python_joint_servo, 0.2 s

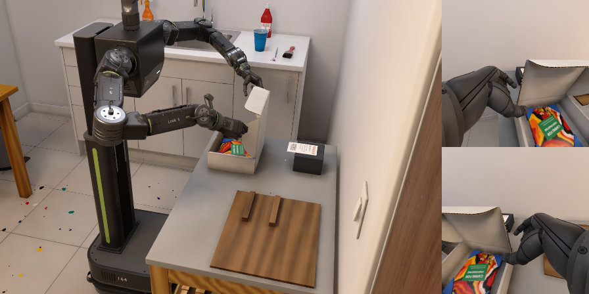R joints 56 71 -70 122 55 -30 84, 501 -160 1033, 7 73 -68, 100 -10 0, 28, tips 12 11 104, 13 67 105, 5 37 62, -8 34 56, -18 33 50. L joints 66 72 -82 121 55 -26 86, 502 163 1034, 7 -73 -68, -100 -9 0, 28, tips 12 -12 104, 12 -68 105, 6 -37 62, -8 -34 55, -18 -32 50. Torso joints 779. Base. Camera 735 -1486 1763, -19 84 -51, 97 23 2
right.servo_j([0.971, 1.235, -1.216, 2.128, 0.960, -0.519, 1.460])
right.gripper.move(0.028)
right.move_thumb(0.012, 0.011, 0.104)
right.move_index(0.013, 0.067, 0.105)
right.move_middle(0.005, 0.037, 0.062)
right.move_ring(-0.008, 0.034, 0.056)
right.move_little(-0.018, 0.033, 0.050)
left.servo_j([1.161, 1.255, -1.429, 2.117, 0.967, -0.457, 1.494])
left.gripper.move(0.028)
left.move_thumb(0.012, -0.012, 0.104)
left.move_index(0.012, -0.068, 0.105)
left.move_middle(0.006, -0.037, 0.062)
left.move_ring(-0.008, -0.034, 0.055)
left.move_little(-0.018, -0.032, 0.050)
torso.move(0.779)
base.move(0.000, 0.000, 0.000)

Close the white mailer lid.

right.servo_j([1.008, 1.248, -1.253, 2.103, 1.046, -0.484, 1.372])
right.move_ring(-0.008, 0.034, 0.055)
right.move_little(-0.017, 0.033, 0.049)
left.servo_j([1.188, 1.262, -1.451, 2.095, 1.055, -0.442, 1.398])
left.move_thumb(0.013, -0.012, 0.105)
left.move_index(0.012, -0.067, 0.105)
left.move_ring(-0.008, -0.034, 0.054)
